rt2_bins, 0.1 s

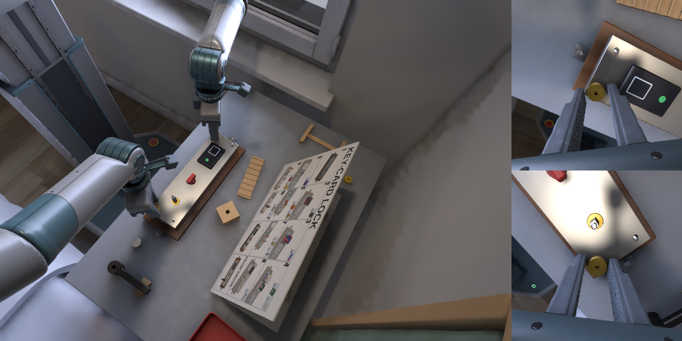R 361 -136 68, 0 0 -100, 71 -70 0, 30. L 361 140 79, 0 0 -100, 56 -83 0, 30. Base. Camera 704 -260 852, -20 41 -89, 85 52 5

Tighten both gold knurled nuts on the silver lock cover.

0 127 129 128 128 129 128 220 128 128 126 127 128 153 194 128 128 128
